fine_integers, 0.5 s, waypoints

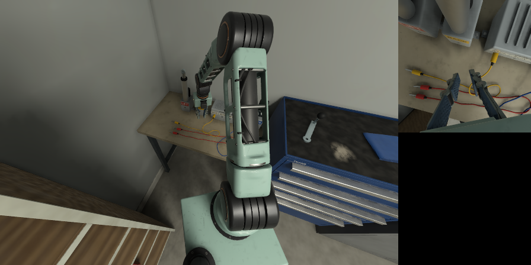R 594 -15 94, 15 -1 -99, -2 -100 1, 28. Camera -7 120 713, 60 -12 -79, -20 -98 0
59373,-1510,9418,31224,-293,2365,2825

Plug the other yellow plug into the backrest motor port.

61702,8401,8561,29996,11424,3491,2825
